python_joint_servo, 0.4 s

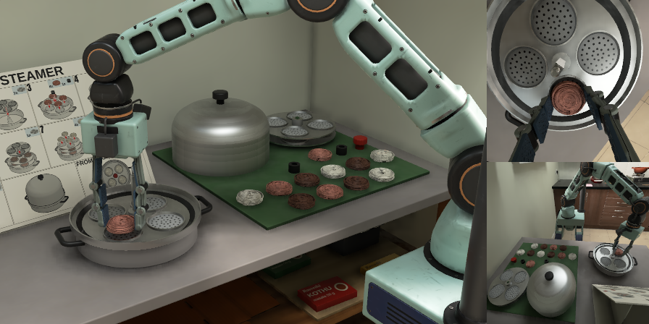R joints -36 40 6 76 -4 64 89, 478 378 79, -1 0 -100, -72 -69 0, 53. Torso joints 212. Base. Camera -507 824 636, 75 -54 -40, -58 -81 0
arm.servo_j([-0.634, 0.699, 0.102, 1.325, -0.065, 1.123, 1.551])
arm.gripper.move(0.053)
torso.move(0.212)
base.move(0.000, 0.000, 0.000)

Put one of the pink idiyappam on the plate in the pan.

arm.servo_j([-0.635, 0.707, 0.100, 1.336, -0.066, 1.103, 1.551])
arm.gripper.move(0.051)
